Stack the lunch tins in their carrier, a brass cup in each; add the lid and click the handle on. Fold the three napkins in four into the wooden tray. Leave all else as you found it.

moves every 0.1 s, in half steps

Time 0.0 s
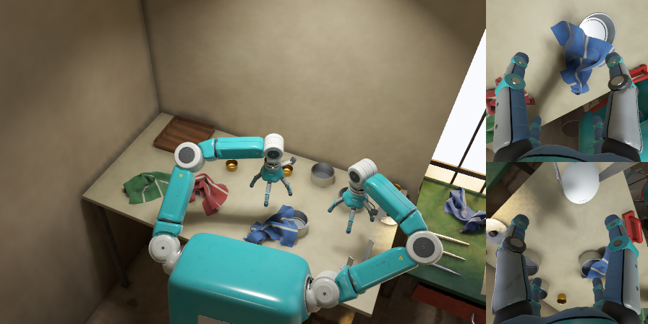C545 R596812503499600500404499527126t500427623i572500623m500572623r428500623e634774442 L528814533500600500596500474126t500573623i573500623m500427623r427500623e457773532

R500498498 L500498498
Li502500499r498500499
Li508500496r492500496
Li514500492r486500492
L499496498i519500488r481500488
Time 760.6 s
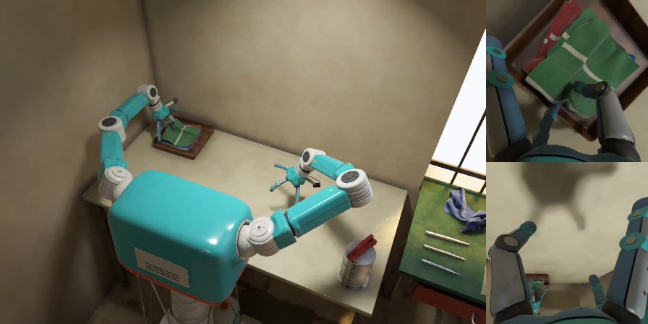C545 R543838557455588513419466452110t500438623i596500608m500562623r404500608e589761487 L414848661535593504587469461026t500520623i596500608m500480623r404500609e373795590

hold
L502498499
L502498499
L500498498
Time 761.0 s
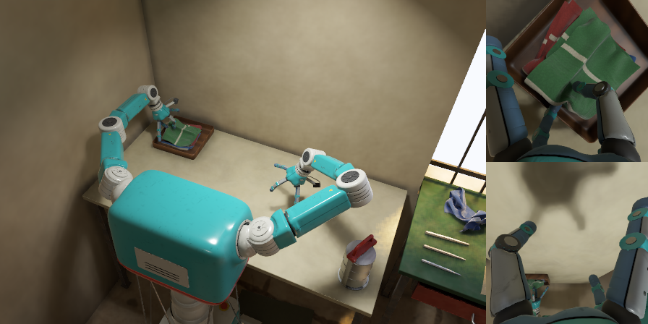C545 R543838557455588513419466452110t500438623i596500608m500562623r404500608e589761487 L415849661535593504587469461026t500520623i596500608m500480623r404500609e373795590

hold
hold
hold
L499492498
L497486497
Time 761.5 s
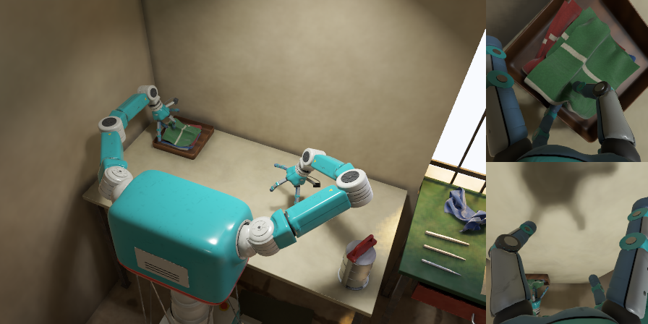C545 R543838557455588513419466452110t500438623i596500608m500562623r404500608e589761487 L415848661535593504587469461026t500520623i596500608m500480623r404500609e372795590

L492480498
L490476498
L490472498
L490470498
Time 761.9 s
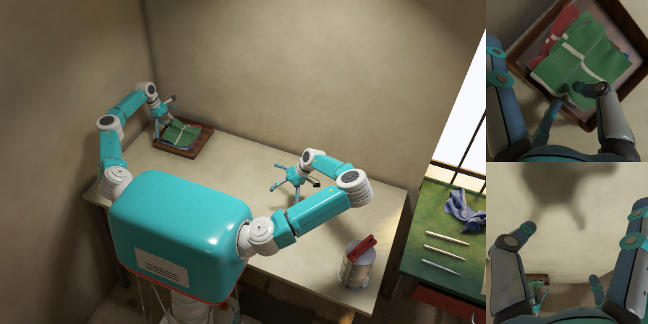C545 R543838557455588513419466452110t500438623i596500608m500562623r404500608e589761487 L413843661535593504587469461026t500520623i596500608m500480623r404500609e371793590

L493470496
L495470497
L499468496501500504500
L503468495503500507500
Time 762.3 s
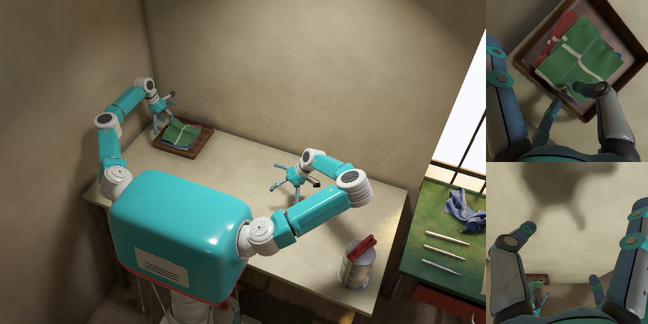C545 R543838557455588513419466452110t500438623i596500608m500562623r404500608e589761487 L412837660534594505587471461026t500520623i596500608m500480623r404500609e370790590

L508470494504500509500
L510472494504500511500
L514472493504500511500
L516474493506498512500
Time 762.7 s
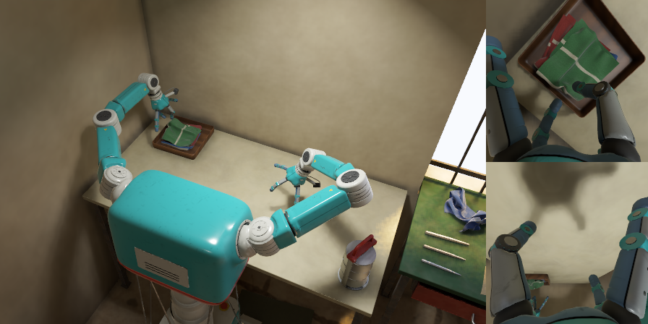C545 R543838557455588513419466452110t500438623i596500608m500562623r404500608e589761487 L415832659526596508589479460026t500520623i596500608m500480623r404500609e370786590

L516476493506498512500
L514480495504500509500
L509484496503500507500
L507488496501500504500
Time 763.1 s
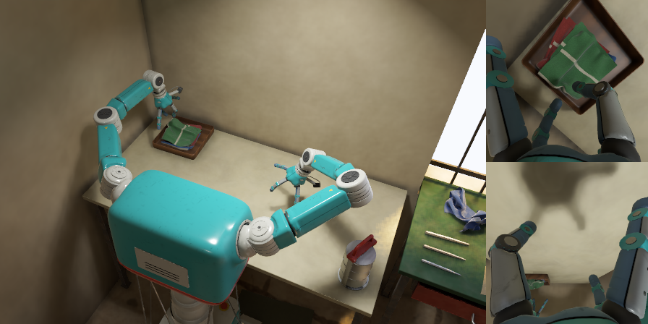C545 R543838557455588513419466452110t500438623i596500608m500562623r404500608e589761487 L417829659520598510591486460026t500520623i596500608m500480623r404500609e371783590

hold
hold
hold
L505494495501500502500t500508500m500492500
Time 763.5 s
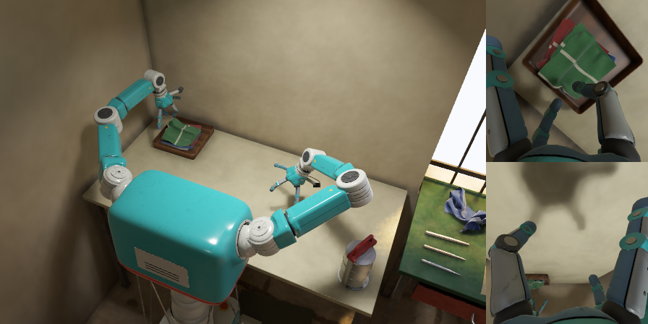C545 R543838557455588513419466452110t500438623i596500608m500562623r404500608e589761487 L417828658519598510591487460026t500520623i596500608m500480623r404500609e371783590

L514492491503500505500t500517500m500483500
L526488486504500507500t500524500m500476500
L535486482506498510500t500526500m500473500
L539484480506498510500t500527500m500472500
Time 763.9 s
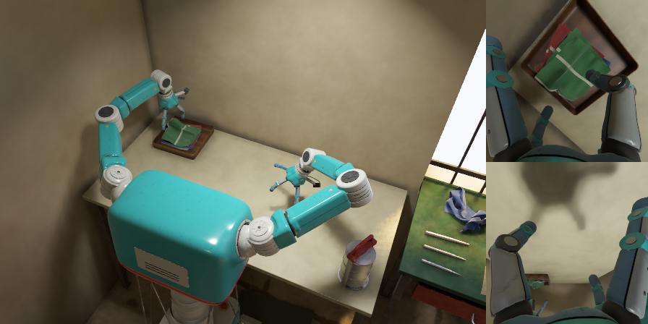C545 R543838557455588513419466452110t500438623i596500608m500562623r404500608e589761487 L424826655513598514592494461080t500547624i596500608m500454624r404500609e373781590

L539484480506498510500t500527499m500471499
L538484480506498512500t500519500m500477499
L538484480506500512500
L538486480508500510500t500505500
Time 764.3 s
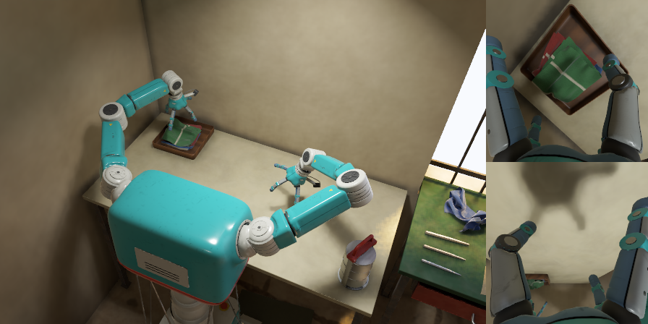C545 R543838557455588513419466452110t500438623i596500608m500562623r404500608e589761487 L432823652505598519592503461126t500571624i596500608m500428623r404500609e377779591

L538486480508498510500
L538486480506498512500
L537484482506500510500
L528488486504500507500
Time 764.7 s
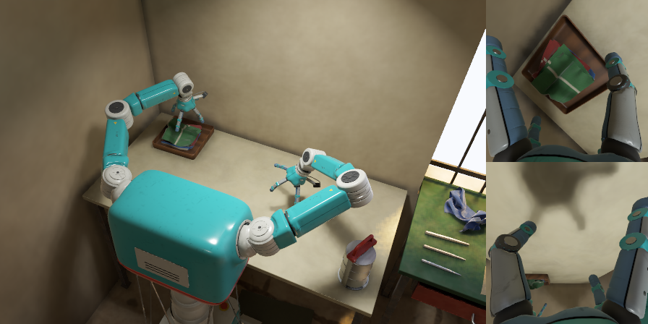C545 R543838557455588513419466452110t500438623i596500608m500562623r404500608e589761487 L440821648497597524592512462126t500573624i596500608m500427623r404500609e383777592

L516492492503500505500
L507496496
L501496496
hold
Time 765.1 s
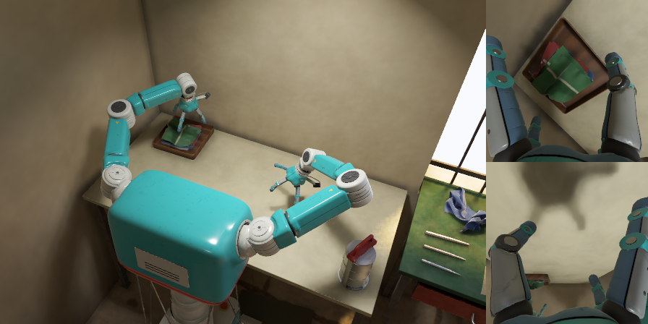C545 R543838557455588513419466452110t500438623i596500608m500562623r404500608e589761487 L441821647496597524592514463126t500573624i596500608m500427623r404500609e385776592

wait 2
Li497500503r503500503
Li489500508r510500508
Li482500512r518500512
Li480500512r520500512
